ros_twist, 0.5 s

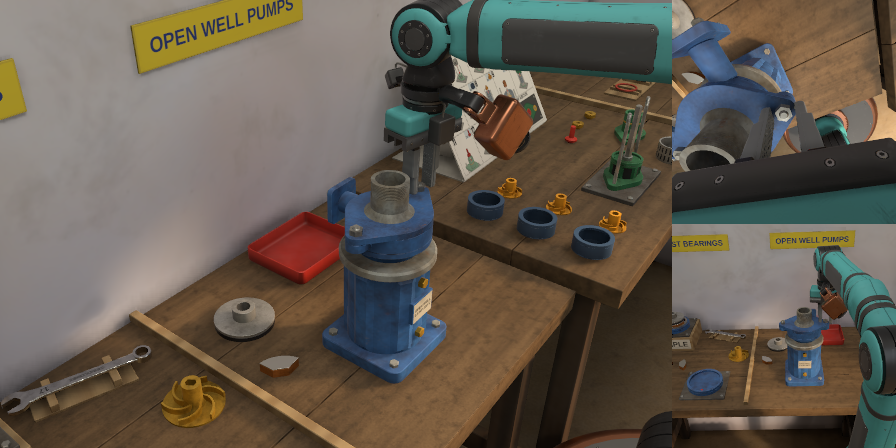R 495 -119 995, 0 0 -100, -56 -83 0, 26. Camera 348 779 1480, 25 -81 -53, -96 -29 -1

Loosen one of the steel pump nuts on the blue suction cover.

twist: {linear: {x: 0.001, y: 0.000, z: 0.000}, angular: {x: 0.01, y: 0.00, z: -2.07}}
gripper: {position: 0.026}
